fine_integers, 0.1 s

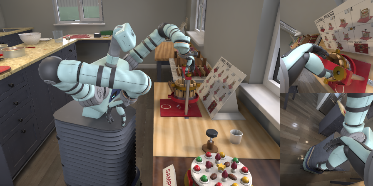R 318 -379 199, 0 0 -100, -97 26 0, 44, tips 13 11 105, 20 67 106, 6 68 106. L 522 161 257, 0 0 -100, -26 -97 0, 44, tips 7 -11 104, 20 -68 105, 5 -68 105. Base. Camera 653 -1048 629, -31 87 -39, 94 33 -2
31808,-37879,19939,-19155,24868,4,4374,1253,1119,10478,2006,6729,10555,567,6777,10558,52200,16104,25718,31136,-4130,28,4422,677,-1094,10414,1984,-6780,10528,516,-6773,10477,0,0,0

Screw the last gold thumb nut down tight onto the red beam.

31853,-37888,19919,-19163,24877,-2,4385,1258,1073,10477,2003,6738,10553,570,6795,10562,53818,16236,25693,31169,-4089,34,4144,1255,-1407,10436,1979,-6774,10531,512,-6721,10472,2,7,-1
